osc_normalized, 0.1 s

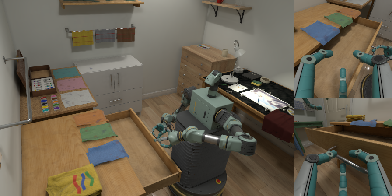R 428 -79 727, 77 63 -9, 51 -70 -51, 36, tips 0 -26 146, 23 13 146, -23 13 146. L 541 142 909, 49 -68 -55, -55 -73 42, 59, tips 0 38 146, 33 -19 146, -32 -19 146. Base. Camera 1115 1023 1822, -40 -76 -50, -89 44 4

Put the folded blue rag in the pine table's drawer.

[-0.037, -0.020, -0.002, -0.014, 0.004, 0.028, 0.49, 0.000, 0.000, 0.000, 0.000, 0.000, 0.000, 0.000, 0.000, 0.000, 0.000, 0.000, 0.000, 0.000, 0.000, 0.000, 0.17, 0.000, 0.000, 0.000, 0.000, 0.000, 0.000, 0.000, 0.000, 0.000, 0.000, 0.000, 0.000]
